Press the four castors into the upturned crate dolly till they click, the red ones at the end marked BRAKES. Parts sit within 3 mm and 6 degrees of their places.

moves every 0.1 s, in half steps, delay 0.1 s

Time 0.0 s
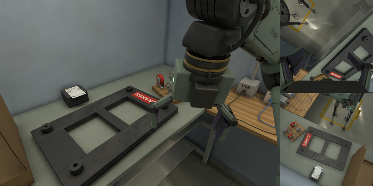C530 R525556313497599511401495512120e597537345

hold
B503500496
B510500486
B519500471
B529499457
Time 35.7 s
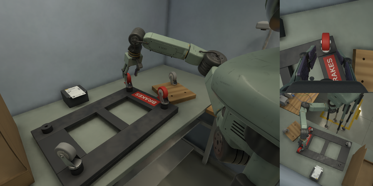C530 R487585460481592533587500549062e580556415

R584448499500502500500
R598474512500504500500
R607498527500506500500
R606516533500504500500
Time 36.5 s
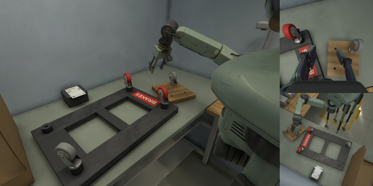C530 R527580468482591536589500545062e610559408

R606522533500504500500
R606522533500504500500e561520468
R600520532502504500500e553516468
R589518529502504500500
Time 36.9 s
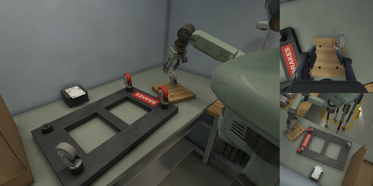C530 R549584475482591537590500543062e624565402

R567514521
R542508514500502500500
R519504506
hold
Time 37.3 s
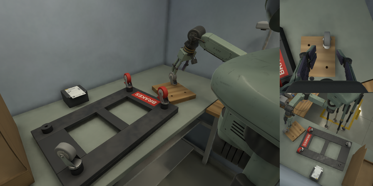C530 R562587479483591538591500541062e631568398

hold
hold
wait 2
R497514506
R493530515
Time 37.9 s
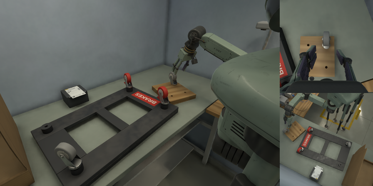C530 R562587479483591538591500541062e631568398

R490554523
R489570529
R487572529
R487562526502500500460
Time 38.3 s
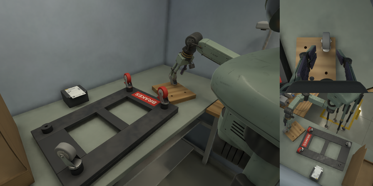C530 R560597484483591538591500541062e630573400

R490546519502500500460
R495530513500500500460
R499516508500500500460
R498508504500500500460
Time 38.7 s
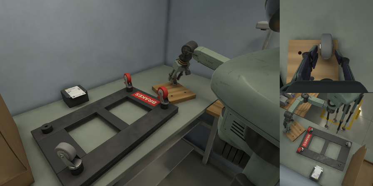C530 R558607488483591538591500541049e628578402

R498502500500500500460
R500498500
R500484500
R500466500
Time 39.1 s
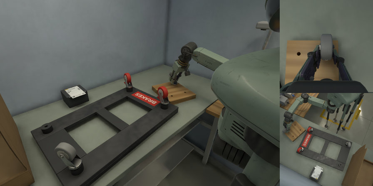C530 R558608488483591538591500541033e628578403

R500442498
R500432498
R500440500
R500462500
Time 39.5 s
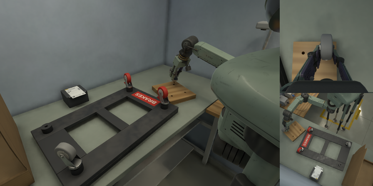C530 R558598488483591538591500541033e626573403

R500482500
R500494500
hold
hold
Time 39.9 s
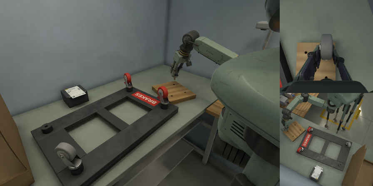C530 R558593488483591538591500541033e625570403

R485498489502498500500
R466498477500494500500
R440496460500490500500
R422494450500488500500
